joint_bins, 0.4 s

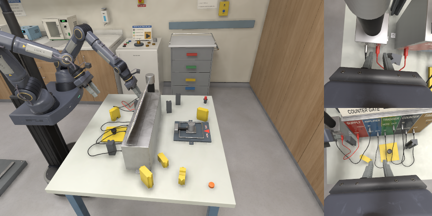R joints -7 5 6 122 -47 35 44, 445 -197 1063, 50 -1 -87, -2 -100 0, 28. L joints -31 57 -21 81 -21 26 33, 632 41 920, 45 -2 -89, -3 -100 0, 28. Torso joints 545. Base. Camera 894 -1081 1574, -8 82 -57, 100 7 -4

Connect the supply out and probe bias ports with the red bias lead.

128 72 122 151 160 140 84 65 108 80 114 178 120 124 131 66 128 128 128 128
